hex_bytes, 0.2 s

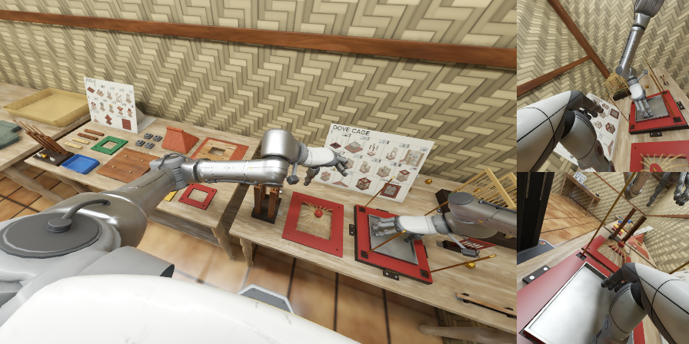R 534 697 243, -5 100 2, -95 -5 31, 100, tips 9 -8 133, 25 106 137, 6 111 135, -11 111 131. L 218 449 349, 34 94 6, -92 34 -18, 104, tips 9 10 133, 25 -112 135, 6 -113 135, -11 -113 131. Base. Camera 740, 0 77 64, 100 0 0

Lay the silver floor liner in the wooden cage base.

8018047BA800800800110800800800800800800800800800800800800800800800800800800000800800800800800800800800800800800800800800800
